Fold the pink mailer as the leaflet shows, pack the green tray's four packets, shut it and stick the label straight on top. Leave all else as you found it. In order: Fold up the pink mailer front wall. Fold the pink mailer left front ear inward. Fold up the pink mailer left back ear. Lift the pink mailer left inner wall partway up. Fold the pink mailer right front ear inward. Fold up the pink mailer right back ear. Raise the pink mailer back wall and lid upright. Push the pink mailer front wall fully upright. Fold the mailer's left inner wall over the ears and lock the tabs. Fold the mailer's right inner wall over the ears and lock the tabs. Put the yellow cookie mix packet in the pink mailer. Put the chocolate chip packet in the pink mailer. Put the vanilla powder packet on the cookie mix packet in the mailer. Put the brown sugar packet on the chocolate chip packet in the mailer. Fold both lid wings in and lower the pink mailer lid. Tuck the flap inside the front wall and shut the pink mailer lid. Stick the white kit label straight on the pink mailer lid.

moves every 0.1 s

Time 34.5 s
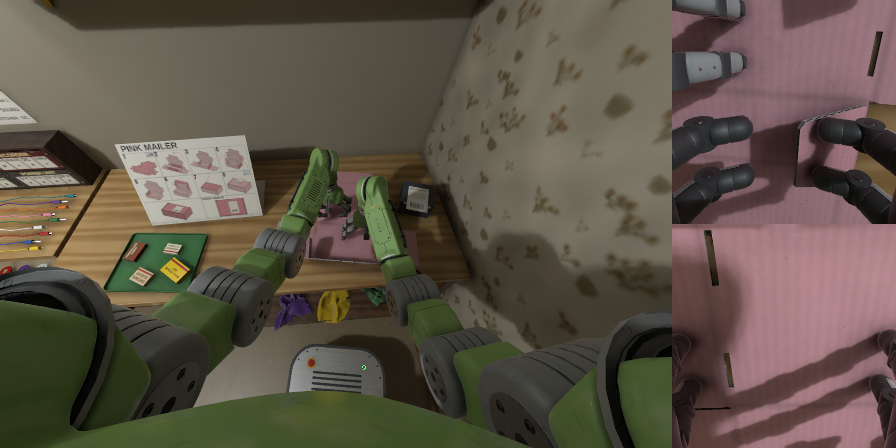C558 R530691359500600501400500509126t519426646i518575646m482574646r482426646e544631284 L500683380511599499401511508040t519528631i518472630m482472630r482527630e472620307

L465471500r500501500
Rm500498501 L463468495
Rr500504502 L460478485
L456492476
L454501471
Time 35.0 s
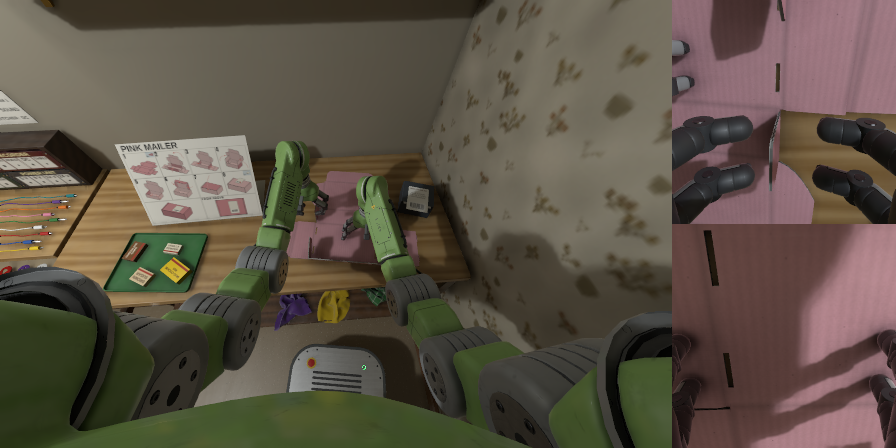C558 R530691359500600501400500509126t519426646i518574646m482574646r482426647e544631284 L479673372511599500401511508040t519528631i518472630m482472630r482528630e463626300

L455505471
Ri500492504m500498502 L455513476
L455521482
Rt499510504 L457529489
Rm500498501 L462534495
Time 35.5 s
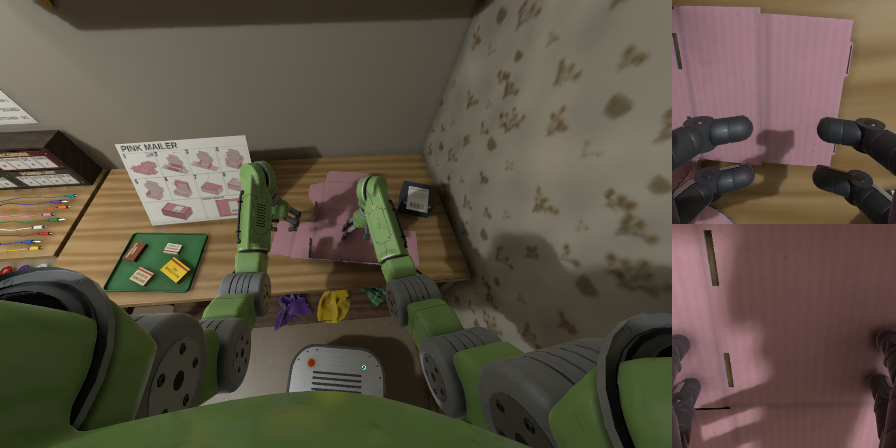C558 R530691359500600501400500509126t519426647i518574647m482574647r482426647e545631284 L456683362511599499401511508040t519528631i518472630m482472630r482528630e453633288

Ri500492503 L476536499
R501517496 L490533500
Ri500492502m500499500 L498522500
hold
hold
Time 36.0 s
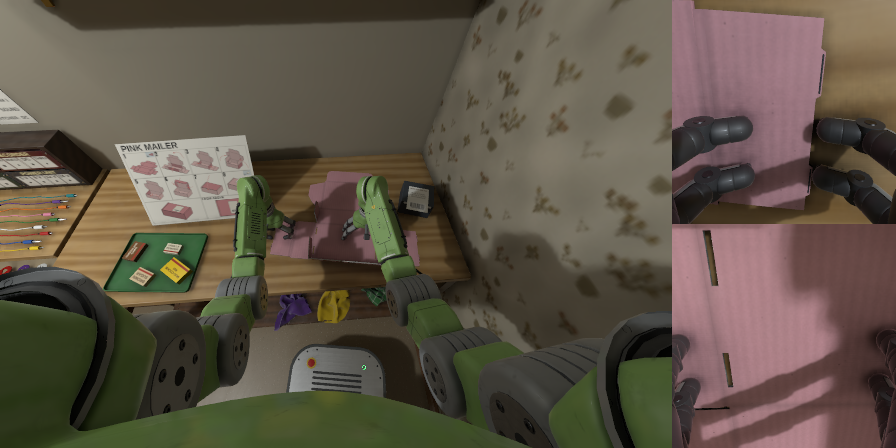C558 R530691359500600501400500509126t519425647i518574647m482574647r482426647e545631284 L451694361511599499401511508040t519528631i518472630m482472630r482528630e451636286

Rt498510503
Rm500499500
hold
L501503502
Rr500505502 L502506504500500499500
L504506504
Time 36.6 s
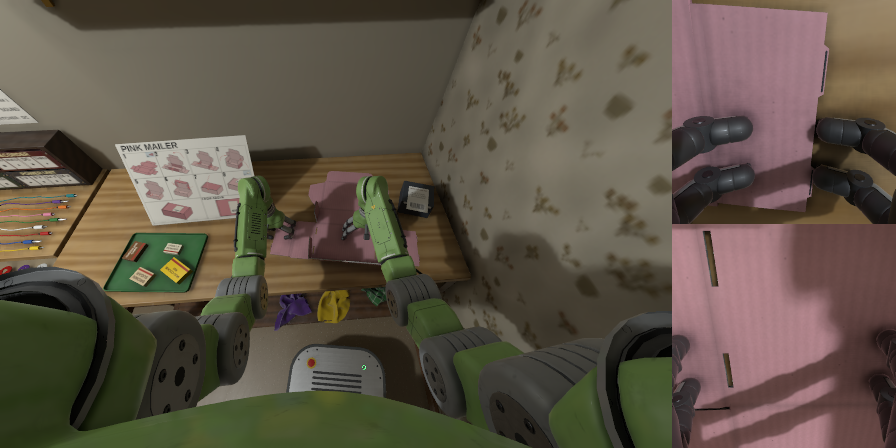C558 R530691359500600501400500509126t518425646i518574646m482574646r482426647e545631284 L452695362512599499401512508039t519527630i518472630m482472630r482528630e451636287

L508504502
L508503500500501497500r500500501
L506502500499501492500r500498501
L504501500498500489500
Rt499510504 L504500500498500487500r500495500
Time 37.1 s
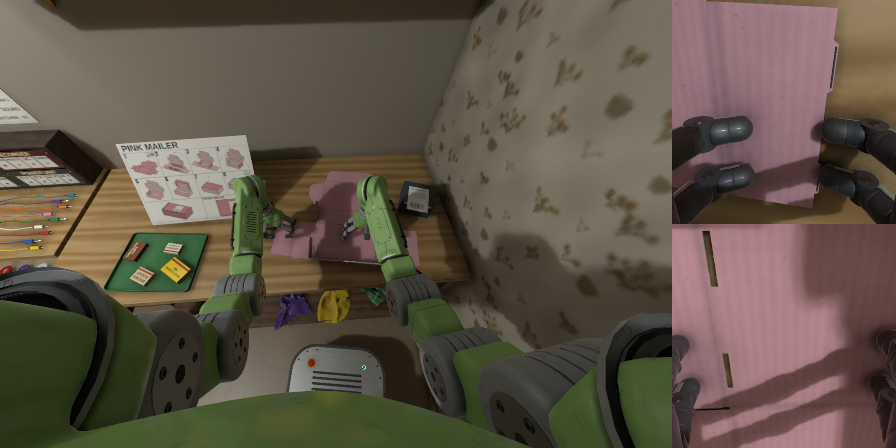C558 R530691360500600501400500509126t518425646i518574646m482574646r482426647e545631284 L453694363520598499402520508042t519530631i518472630m482472630r482532631e450635288

L505499500499500489500t500497500r500494500
L505498500r500493500
Rm500500501 L506497500t500495500r500492500
Rr500506502 L507496500t500494499r500490499
Ri500493504 L508493500499501499500r500489498
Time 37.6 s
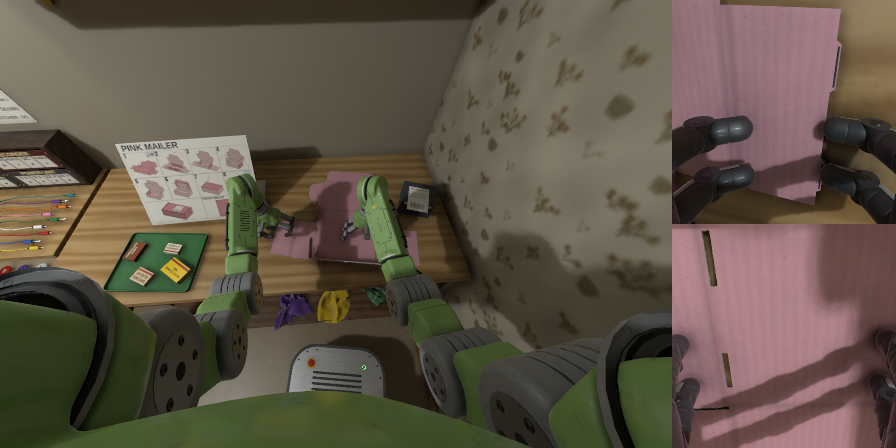C558 R530691359500600501400500509126t518425647i518574646m482574647r482426647e546631284 L454691362528596498404528508044t519532633i518472630m482472630r482534632e449635288

L510490500t500492497r500488497
L512488500r500487497
Rt499510503 L515487499t500491496r500486496
Ri500493502 L518487499t500491496r500485496
Ri500494502m500500499r500506502 L521489499t500491496r500485496
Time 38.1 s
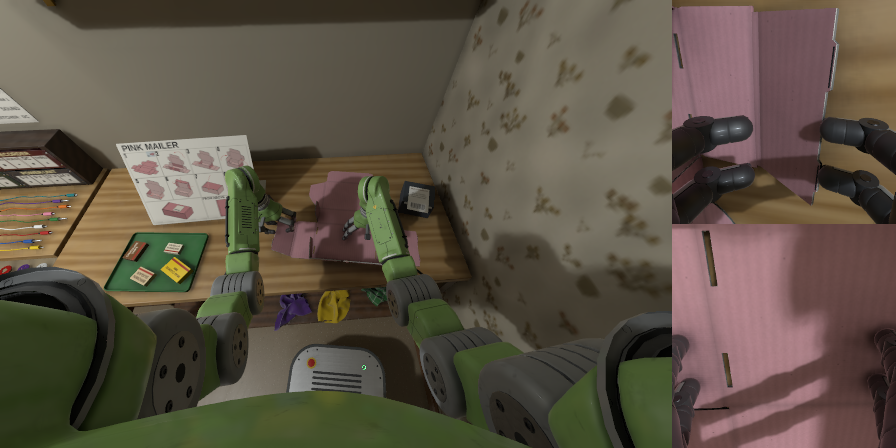C558 R531691360499600501400499509126t518425646i518573648m482573647r482426646e546631284 L457683362527596499404527508040t519529630i518472630m482472630r482531629e450634288

Ri500494501m500501499 L525491498t500491497r500485497
L527494498
L527498498498501500500t500498500r500491502
Rr500506502 L525501499498501503500t500502502r500497505
L520506499499500504500t500505503r500503507
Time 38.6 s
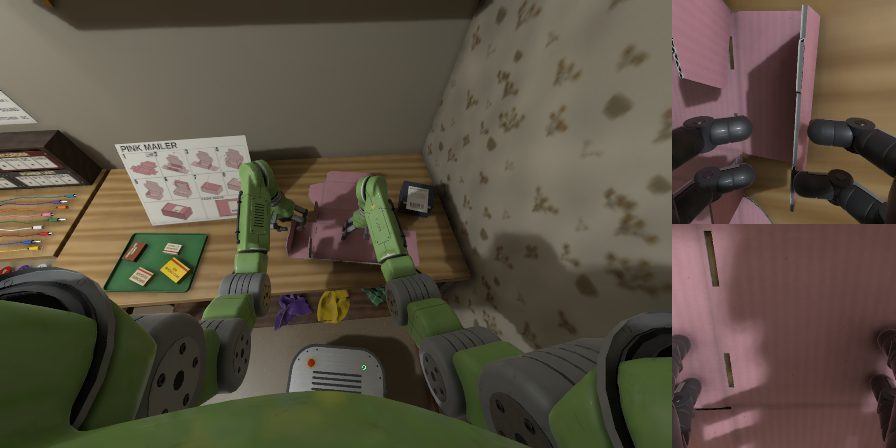C558 R530691359500600501400500509126t518426647i518575646m482575646r482427647e545630284 L467678361524597498403525509034t519522628i518472630m482472630r482514624e453634288

L514511500t500506503r500508509
L508512500r500509507
Rr500505502 L504506501t500503501r500508504
Rm500499501 Lr500506501
L501501501r500504500
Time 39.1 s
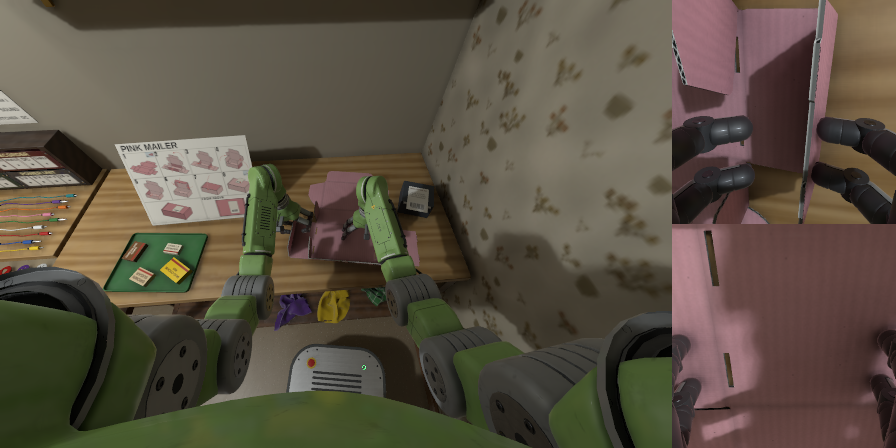C558 R530691359500600501400500509126t518426647i518575646m482575646r482426647e545630284 L470682361524597498403524508040t519528631i518472630m482472630r482528633e455635287

Rm500498501r500505502 Lr500502499
Ri500492504
Rt499509503 Lt500499500i500501501m500501501r500505499
L499502501i500505500m500505500r500500498
Ri500492503 L496503502500500501500i500505500m500505500r500499498
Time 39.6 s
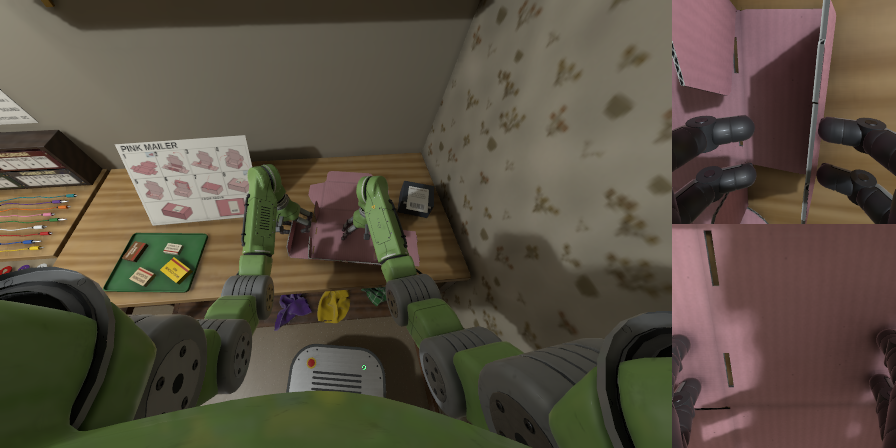C558 R530691359500600501400500509126t518426647i518574647m482574647r482426647e545631284 L469682361524597498403524508038t519528631i518475631m482474631r482531632e455635287

L495504502i500505500m500505500r500497499
L495504502500500501500i500505500m500505500r500495499
Rr500505502 L494504502500500501500i500505500m500505500r500495500
L494504502500500501500i500505500m500505500r500495500
Rm500498500 L495504502500500502500i500505500m500505500r500501500
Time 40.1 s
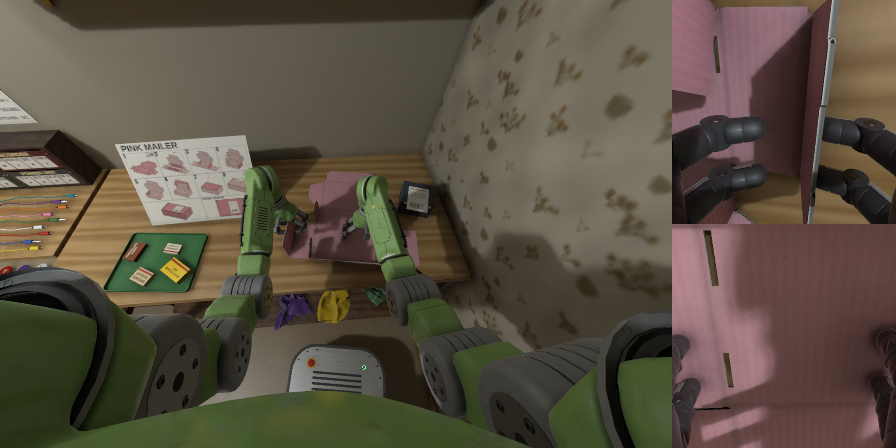C558 R530691359500600501400500509126t518425647i518574647m482574647r482426647e545631284 L466683361522598498403522509030t519527631i518481631m482481631r482526631e454635287

L495504502i500505500m500505500
Rr500505502 Li500505500m500505500r500502500
Rt499509503i500492502m500498501 L499502501i500505500m500505500
Li500505500m500505500
Li500505500m500505500
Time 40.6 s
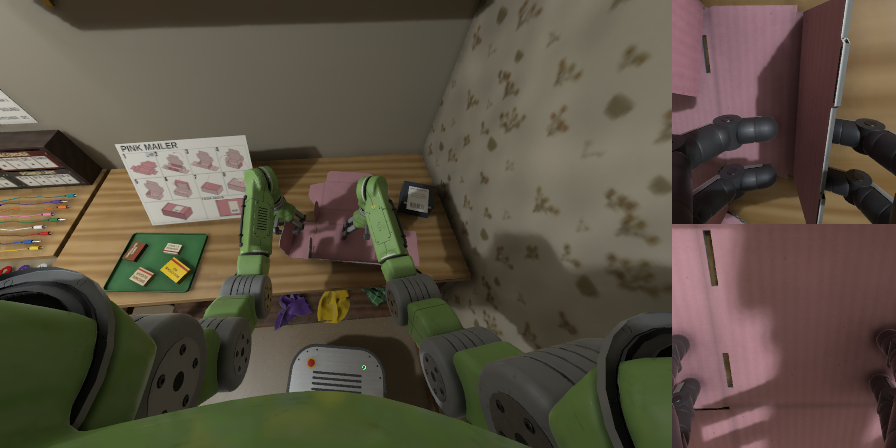C558 R530691359500600501400500509126t518425646i518574646m482574646r482426646e545630284 L465684361521598498403521509023t519528631i518489631m482489631r482528631e454635287

Li500505500m500505500
Li500505500m500505500
Ri500492503 Li500505500m500505500
Lt500489497i500507495m500507495r500490496
Lt500482493i500515488m500515488r500480491
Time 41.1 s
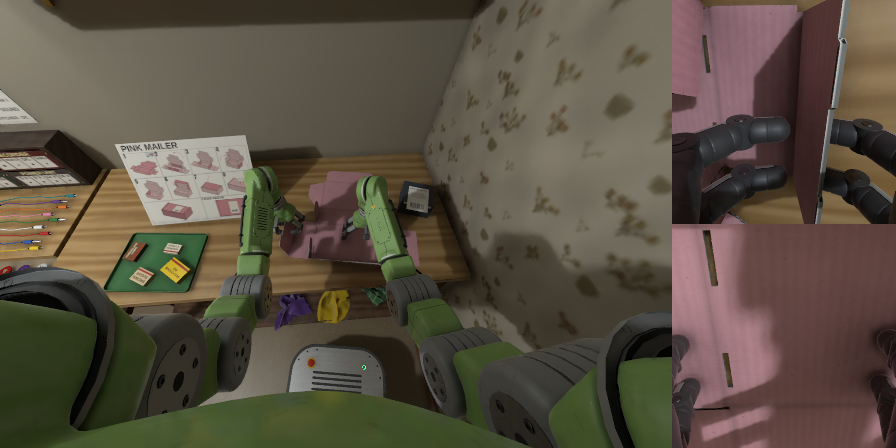C558 R530691359500600501400500509126t518425646i518574646m482574646r482426646e545631284 L465684361521598498403521509010t519523630i518497628m482497628r482524629e454635287

Ri500492504 Lt500478489i500521481m500521481r500472484
Lt500485492i500517486m500517486r500480488
Li500514489m500515489r500484491
hold
Rm500498502
Ri500492503 L501496501500499502500i500515488
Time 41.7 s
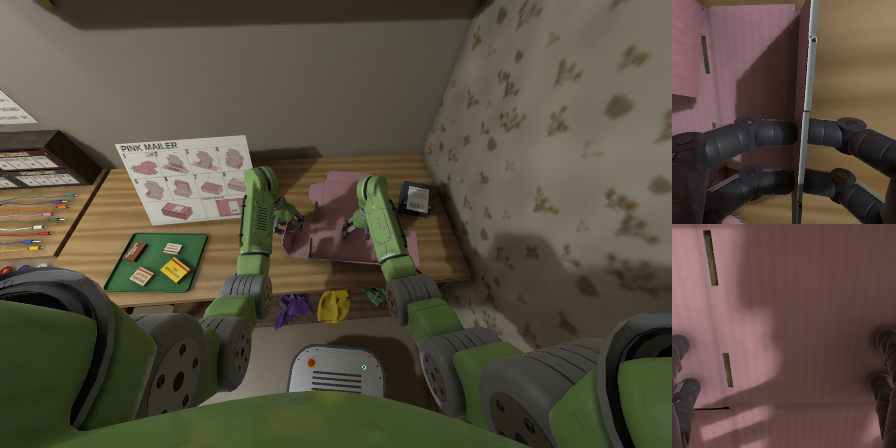C558 R530691359500600501400500509126t518425646i518574647m482574647r482426647e545631284 L465684361520598498403520509000t519516628i518501625m482501625r482516627e454635287

L501490501500499504500
L504482501500500504500
L508476501500500504500
Rm500498500 L515472501500499505500
Ri500492502 L523472500500499506500
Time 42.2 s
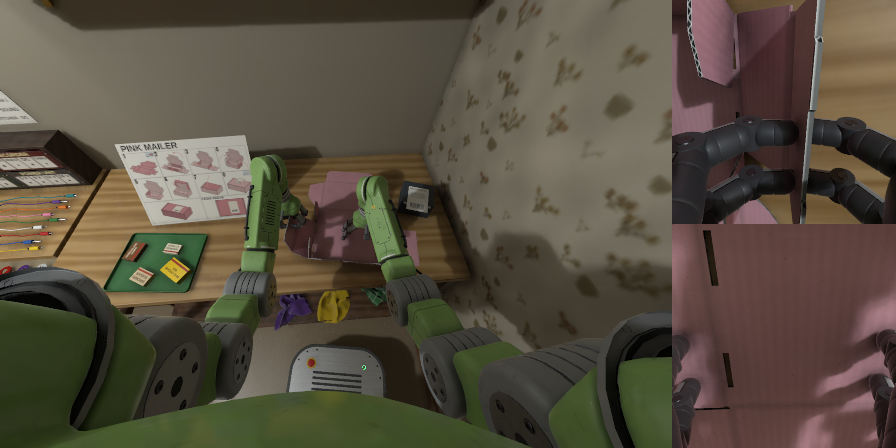C558 R530691359500600501400500508126t518425646i518574647m482574647r482426647e545631284 L469673361512599499401512509000t519516628i518501626m482501626r482516627e457632288

Rm500497500 L533476499501500507500
L541481499501500508500
L532487499500500506500
Rr500506502 L515494501i500515486m500515486r500484490
L503497502
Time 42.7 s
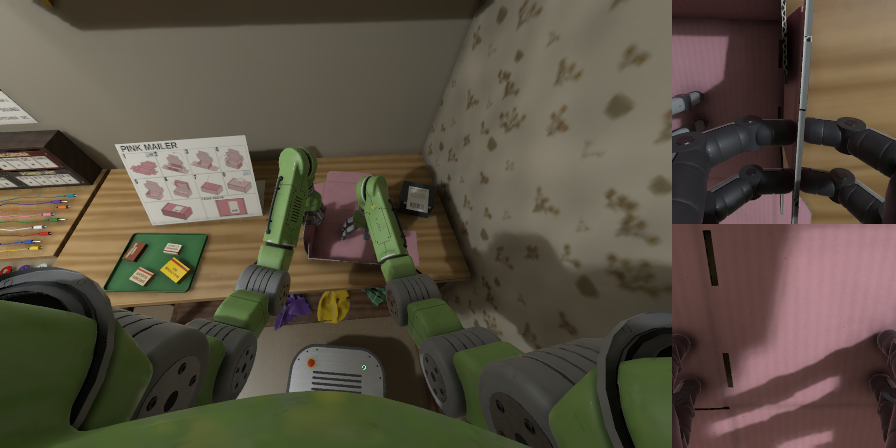C558 R530691359500600501400500509126t519425646i518574646m482574646r482426646e544630284 L482667359503600499400503509000t519516628i518501626m482501626r482516627e464629289

hold
Ri500491504
Rt499508502i500491503m500495501 Lt500489493i500513488m500513488r500486491
Rt500510501i500490501m500491501r500509501 L492499502t500495498i500506496m500506496r500494497
Rt500513500i500487500m500487500r500513500 L482500503t500501500i500500501m500500501r500500501
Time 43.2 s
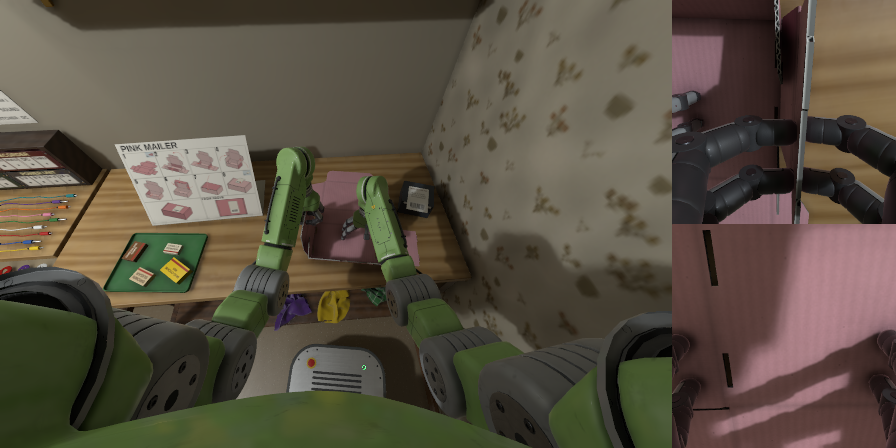C558 R530691359500600501400500509126t519425645i518575645m482574645r482426645e545631284 L480667360504600500401504510000t519516629i518501627m482501627r482516627e464629289

Rt500514501i500486501m500486501 L479487503i500499500m500499500r500501500
R501514495t500516502i500482502m500483502r500516502e501505496 L485470502t500502499i500498499m500498499r500502499e495477502
R501496495t500516503i500480503m500481503r500519503e501501497 L508476498500500501500t500502499i500498499m500498499r500503499
R502474495t500516503i500480503m500481503r500519503e501501497 L535494494499500502500t500504500i500494500m500495500r500505500e514485497
R503454494500497501500t500508501i500484502m500484502r500515501e500502500 L548508492499500503500t500509501i500482503m500482503r500511502e519493496
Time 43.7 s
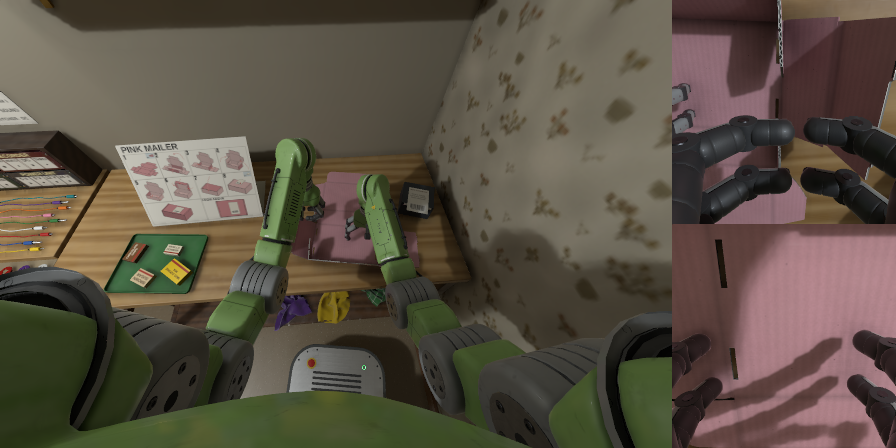C558 R530689357500600500400500508100t519441646i518557646m482557646r482443647e545632281 L482661359503600500400503509005t519519628i518498626m482498626r482519627e464623288

R504447489500493501500t500505500i500486499m500487500r500512500 L548512490500500503500t499513503i500474504m500474504r500516510
R509463475500482500500i500487495m500488496r500512496 L537520491t499514507i500472507m500472507r500520517
R515482462500471499500t500505500i500488490m500488491r500512491 L526527493t500514513i500478511m500478511r500516515
R518496455499465499500t500508500i500487486m500487485r500513486 L516533496t500516515i500480516m500479516r500516509
R519501454499463499500t500511499i500489489m500489488r500512488 L509535498t500512510i500487511m500487511r500513504
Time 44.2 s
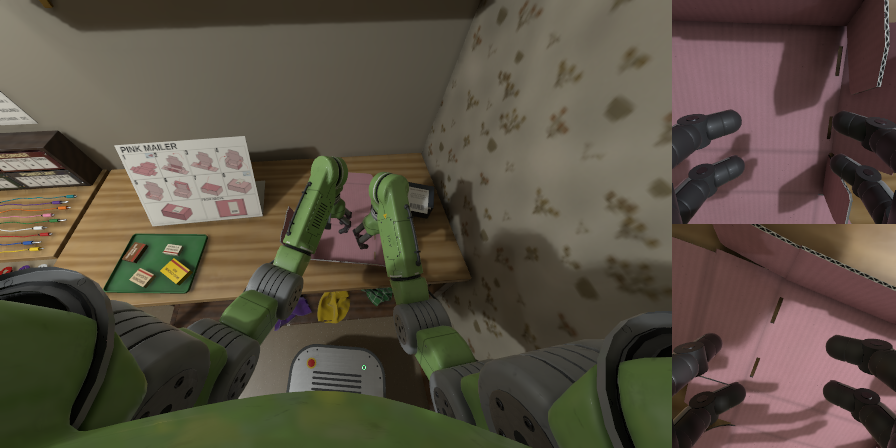C558 R536672341500600502407500464067t519451647i518533635m482534636r482466636e548634270 L500674356499600499400499509067t519543644i518460643m482460643r482546646e471626287

R519502454499462499500t500512494i500496493m500496493r500504493 L505536499t500507505i500490507m500490507r500508502
R519502454498463500500t500511490i500497497m500497497r500503496 L504536499r500502500
R519502454498463500500t500511487m500497499r500503499 L503531499m500497501r500498500
R519502454499463499500t500511489i500498500r500503499 L501526498r500496500
R519502454500463499500t500510497i500490497m500489496r500508497 L500520499r500496500
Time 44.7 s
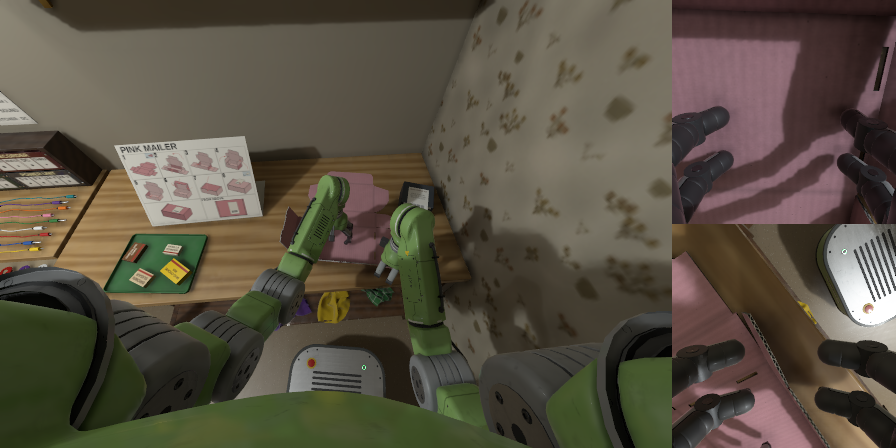C558 R546674317500600501451501413043t519469632i518529630m482528631r482472631e552634245 L501690355500600499400500509078t519547647i518453647m482453647r482549647e471631285

R519503455499463499500t500496504i500499501m500499500r500501500 L499517499r500497500
R516514462499469499500t500498500i500501501 L499515499
R512529474499478500500t500500497 L498521498
R507543488499488500500t500504495e499493479 L497522498i500499501r500497501e499505498
R503551500t500503498i500493498m500494498r500506498 Lt500499500r500496501
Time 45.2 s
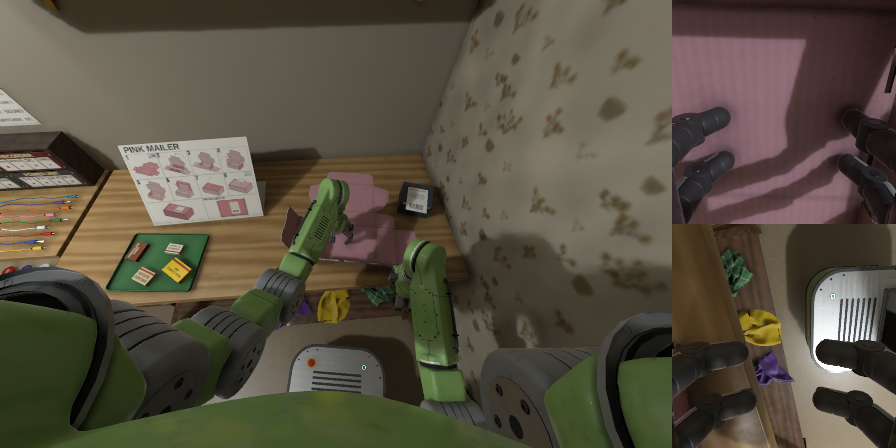C557 R553688304500600500491500400041t519471631i518528631m482527631r482473631e553634229 L502692359501600501400500509078t519548646i518454646m482454646r482550646e471633289

R500538505500499500500t500510496i500483493m500484493r500517493 Lm500498501r500495501
R500516505t500501500i500501500m500501500r500499500 Lt499498500
Li500498502r500494502
R499501502 Li500497502m500497501r500493502
L497522498t499497501
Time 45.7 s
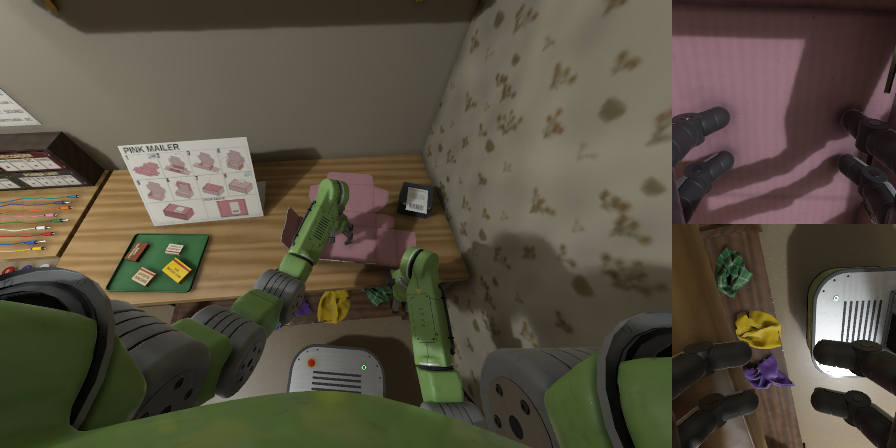C557 R553695304500600501491501400038t519472631i518527630m482527630r482473630e553635228 L502692358501600501400501509078t518548646i518454646m482454646r482550646e472633288

R500501505 Lm500497501r500493502
R501500518 Li500497502r500492502
R501501535 Lr500492503
R497500545499501500500
R492499546 Li500497502m500497501r500491502
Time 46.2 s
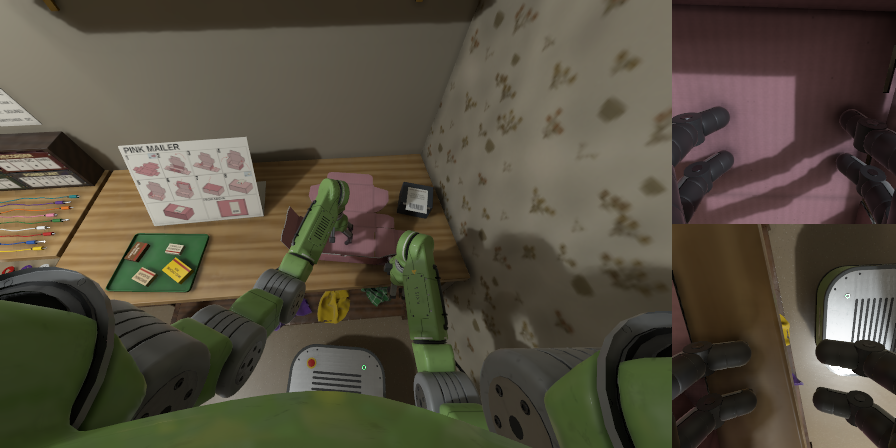C557 R552695318500600500490500400040t519472631i518528631m482527630r482473630e553636240 L502692358500600501400500509078t518547647i518454646m482454646r482549646e472633289

R487497542 Lr500491502
R484495537r500498501 Lt500498500r500490502
R480495530 Li500496502m500496501
R477496522
R476498511 Lr500489502
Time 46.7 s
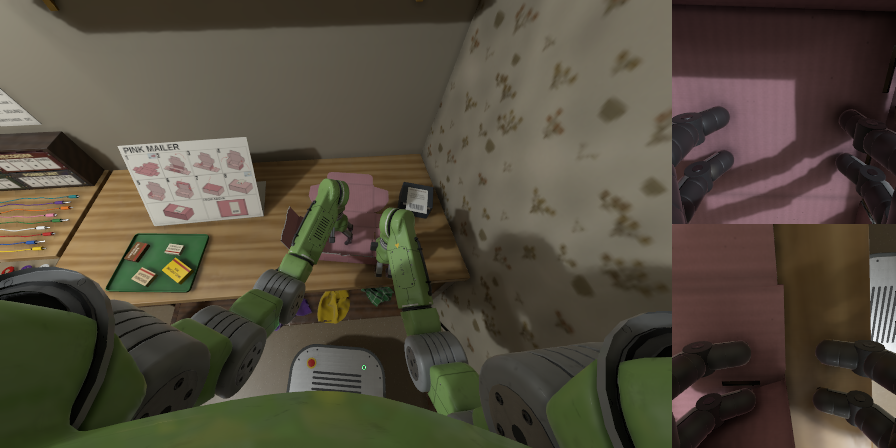C558 R542692332500600500490500400040t519472631i518528631m482527630r482472631e552635257 L502692358501600501400501509077t518547647i518453646m482454647r482549646e472633288

R476500501r500499500 Lt501498500i500496502
R479503495 Lr500489502
R484505492
R489505490 Li500496502r500488502
R492504491 Lt500500501
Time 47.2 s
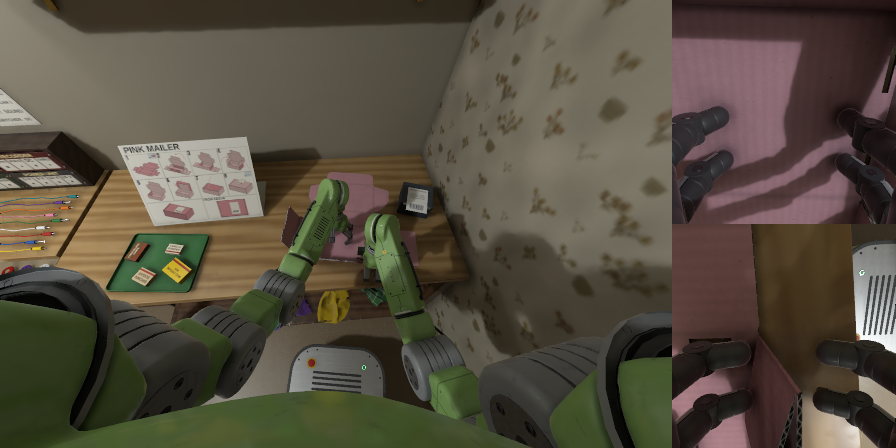C557 R533693327500600501490501400040t519472631i518528631m482527630r482470631e551636254 L502692358501600501400501509076t519545647i518453647m482453647r482548647e472633288

R496503495r500502499 Lt500501500
Lm500496500
R507502511r500504499 Lr500488501
R517501523 Lr500487501
R530499522r500503499 Li500496502
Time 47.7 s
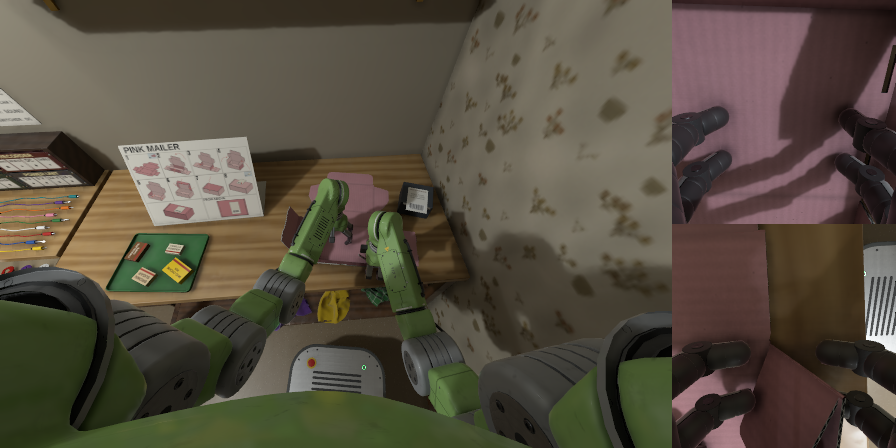C557 R537692331499600500490500400040t519472631i518528631m482527630r482472630e551635256 L502692358501600501400501509078t519546647i518453647m482452647r482548646e472633288

R540497512
R532482504r500501500 Lt500501500m500498500r500487502
R516462504500501499500r500499501 Lt499501500
R506460513499511500500 L495523493
R503470523498525501500 L491523487m500500499r500486502
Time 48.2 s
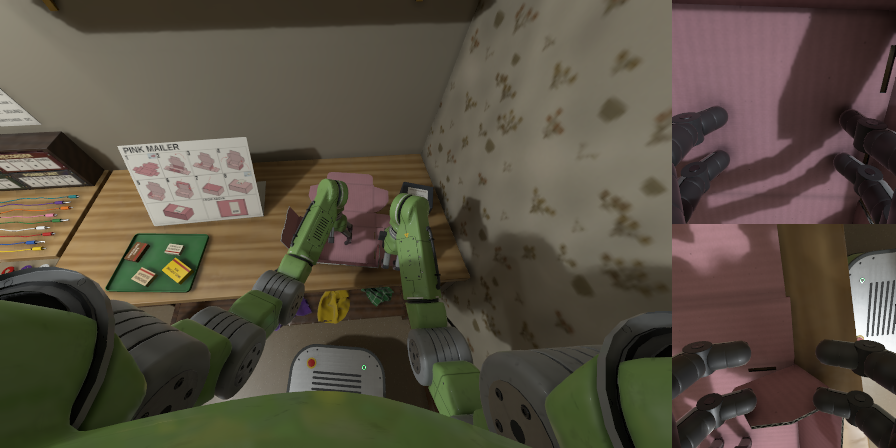C558 R548678334499600500479500402040t519472631i518528631m482527630r482472631e552631258 L501692358501600502400501509080t518547647i518451647m482450647r482546647e471633287

R501483529498533502500 L489523481m500502500r500487501
R501491529498534502500 L489523475m500503500
R501495527498535502500 L488523471t501498500i500504501m500504500r500495500
R501496526498536502500 L487523470t501493500i500515500m500512500r500493500
R500496526499535502500 Lt501489499i500525499m500519498r500489498
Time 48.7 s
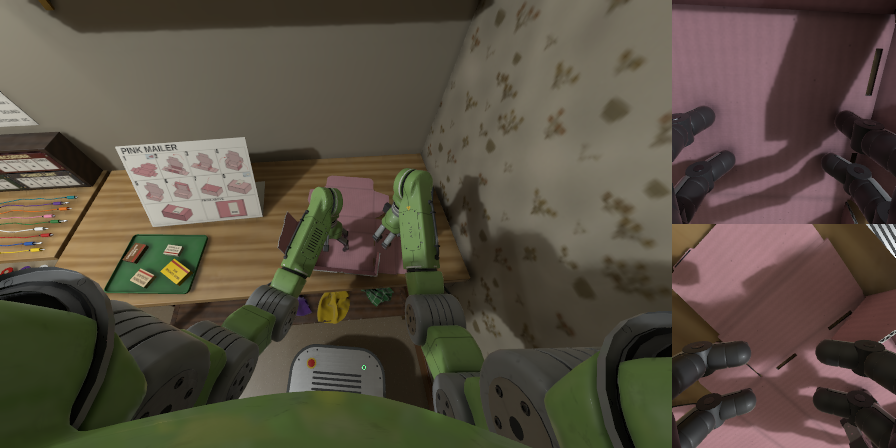C558 R548674346495600498429495430040t519472631i518528631m482527630r482472631e552628273 L497692350501600502400501509084t518543646i518443646m482455647r482537646e467637278

R500496527499535501500 L494522487t501493500i500522500m500513499r500495500
R500497528499535502500 Lt501497501i500516501m500506500r500501501
R501497529499535502500 Lt501500501i500512501m500496501r500507501
R501497528499535502500 Lt501501501i500510501m500493501r500509501
R501497527499535502500 Lt501502501i500509501m500492501r500510501
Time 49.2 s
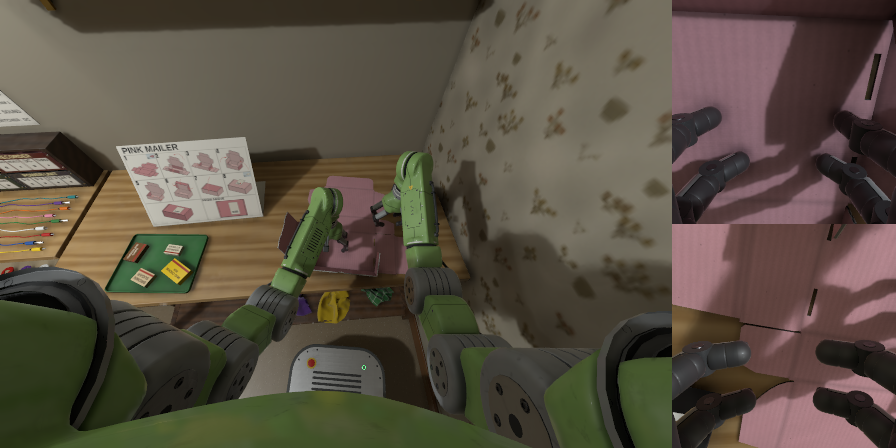C558 R549673363490600500401490494040t519472631i518528631m482527630r482472631e553626287 L497692350501600501400500510078t518542646i518448645m482466645r482533645e467637279

R499498518499524501500 L494522492499499501500i500507501m500491501r500510501
R499499508500510501500 Lt501502501m500490501r500510502
Lt501503501i500506502r500510502
Lm500490501
Li500505501
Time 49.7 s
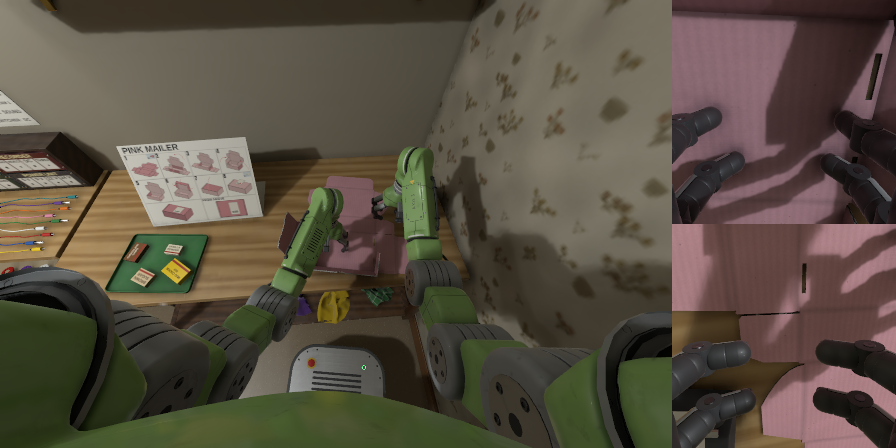C558 R549672367489599501401489510040t519472631i518528631m482527630r482472631e554625291 L498692350500600501400500510078t518543646i518448645m482462646r482536645e467637279

hold
R498501501 Lm500493501r500509501
R497501501
R497501502
Lr500509501
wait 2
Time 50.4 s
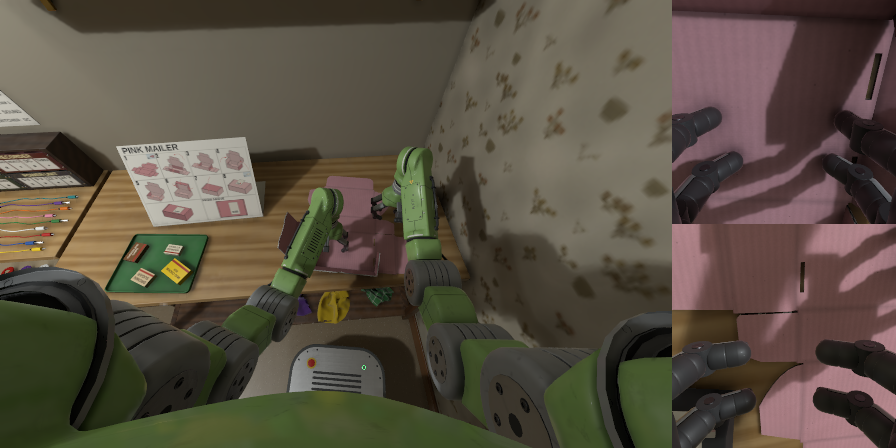C558 R549672367489599501401489509040t519472631i518528631m482527630r482472631e554625291 L498692350500600502400500510079t518543646i518448645m482461645r482538645e467637279

R510517501 L494521493
R520533503500501499500
R519539503 L495520494
R512536502500501500500 L496520495
R505535501 L496520496
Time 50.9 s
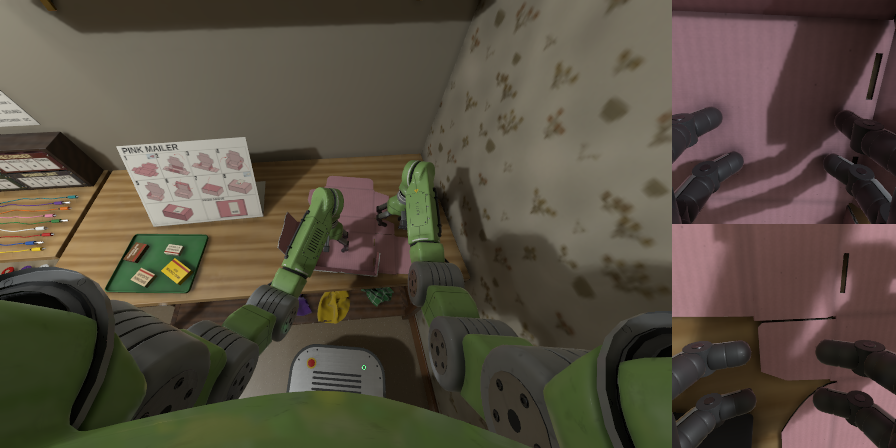C558 R556687367489599501401489510040t519472631i518528631m482527630r482472631e556627291 L498692350500600501400500510079t518543646i518449645m482462645r482539645e467637279

R500531502 L496519496
R499520501
R499508501
hold
hold
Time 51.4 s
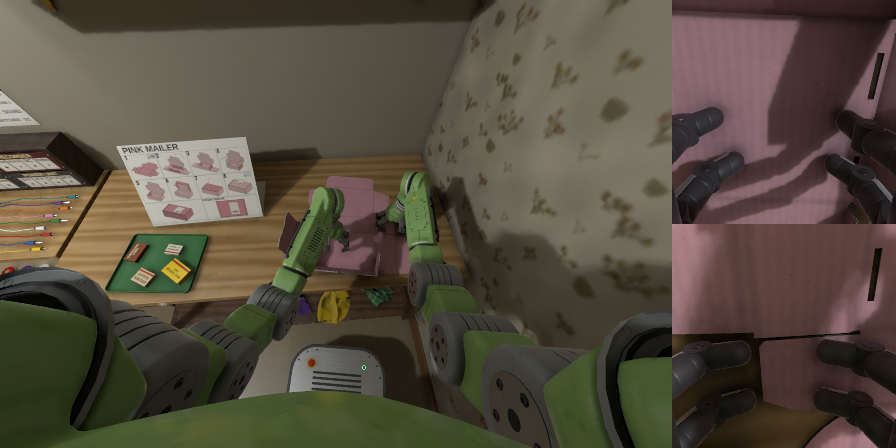C558 R556695367489599501401489511040t519472631i518528631m482527630r482472631e557628291 L498692350500600501400500510079t518544646i518450645m482462645r482540645e468637280

hold
hold
R500501502
R501501502
hold
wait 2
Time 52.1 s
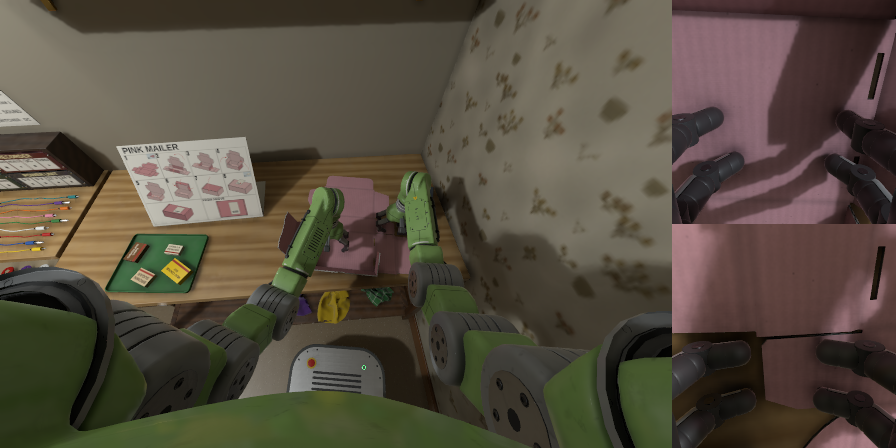C558 R556695368489599501401489511040t519472631i518528631m482527630r482472631e557628291 L498692350500600501400500510079t518544646i518450645m482462645r482540645e468637280

R497505503500500501500
R494508504
R490507504500500501500
R488504502500500501500
R491503501500500505500
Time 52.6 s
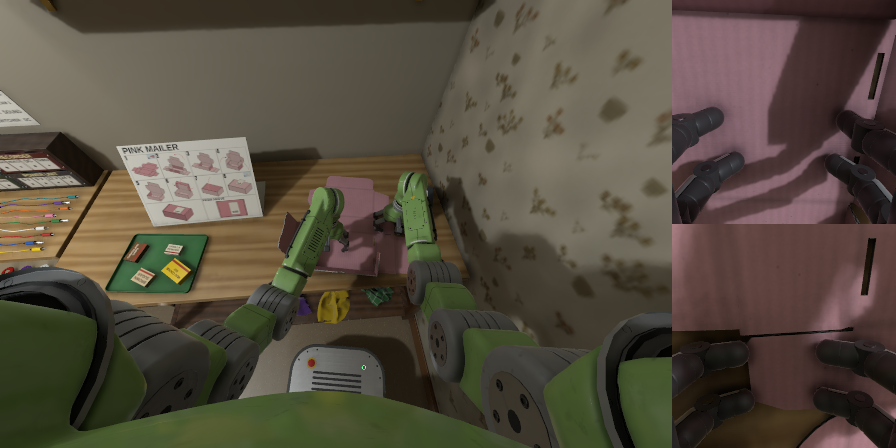C558 R554696369488599502401488511042t519470631i518528631m482527630r482470631e556628292 L498692351500600501400500510079t518544646i518450645m482462645r482540645e468637280

R494502501500500510500
R495501500501500513500
R495500500501500512500t499505500r500504499
R494499500500500508500r500505499
R493498501t499507499r500506499
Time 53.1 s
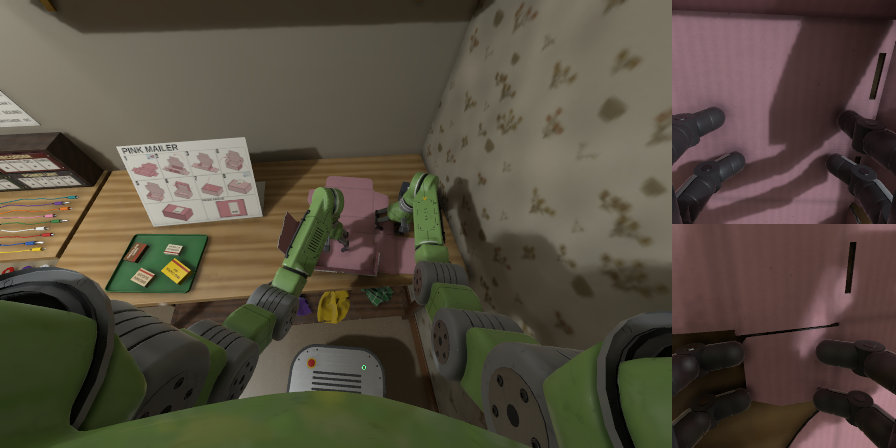C558 R552694369473596504404473510044t518468632i518528631m482527630r482468631e559628292 L498692350500600501400500510079t518545646i518451645m482463645r482541645e467637280

R493497501t500508498
R492495501t500509498r500508498
R491492500t500510497
R489490500t500511497r500509498
R487489500t501512497
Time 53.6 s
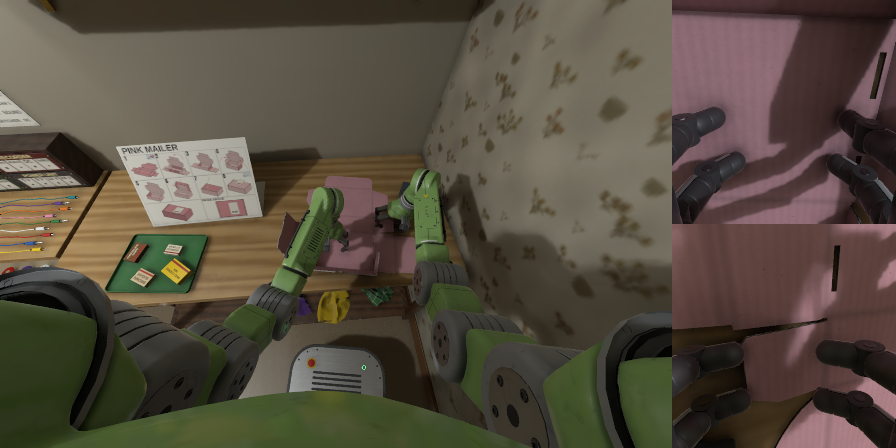C558 R552690369472596504404472510044t518468632i518528631m482527630r482469631e558628291 L497692350500600501400500509079t518546646i518451645m482463645r482541645e467637280

R484488500r500509497
R480488500t501513496
R477490500r500508498
R475494500r500506500
R475498500
